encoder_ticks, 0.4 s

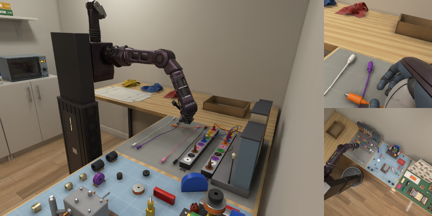R joints 141 80 122 66 -131 -71 -111, 184 -534 32, -1 50 -86, 100 3 0, 8, tips 14 25 91, 14 54 92, 5 37 62, -8 34 55, -18 33 50. Torso joints 663. Base. Camera -678 -1055 490, 75 56 -35, 61 -79 3
3651,2959,3439,2801,555,1241,786,8,14,25,91,14,54,92,5,37,62,-8,34,55,-18,33,50,663,0,0,2048

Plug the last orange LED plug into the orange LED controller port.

3653,2956,3434,2832,571,1259,763,8,14,25,90,14,54,92,5,37,62,-8,34,55,-18,33,49,663,0,0,2048
